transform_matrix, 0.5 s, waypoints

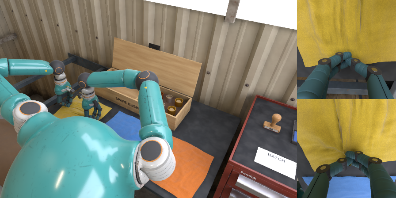R 376 197 17, -1 0 -100, 98 -21 -1, 0, tips 0 6 139, 12 6 143, -12 17 145. L 423 394 15, 0 0 -100, -98 20 0, 0, tips 0 5 143, 12 3 145, -12 -2 144. Base. Camera -280 -339 789, 74 27 -62, 36 -93 2
right matrix: 0.205 0.979 -0.006 0.376 0.979 -0.205 -0.004 0.197 -0.005 -0.005 -1.000 0.017; gripper: 0.000; thumb: 0.000 0.006 0.139; index: 0.012 0.006 0.143; middle: -0.012 0.017 0.145
left matrix: -0.203 -0.979 0.000 0.423 -0.979 0.203 0.003 0.394 -0.003 0.001 -1.000 0.015; gripper: 0.000; thumb: 0.000 0.005 0.143; index: 0.012 0.003 0.145; middle: -0.012 -0.002 0.144
base: 0.000 0.000 0.000

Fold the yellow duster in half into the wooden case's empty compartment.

right matrix: 0.205 0.979 -0.007 0.377 0.979 -0.205 -0.003 0.197 -0.005 -0.006 -1.000 0.016; thumb: 0.000 0.007 0.137; index: 0.012 0.004 0.142; middle: -0.012 0.005 0.141
left matrix: -0.203 -0.979 0.002 0.424 -0.979 0.203 0.005 0.394 -0.005 -0.001 -1.000 0.015; gripper: 0.017; thumb: 0.000 0.023 0.146; index: 0.012 -0.022 0.146; middle: -0.012 -0.021 0.147
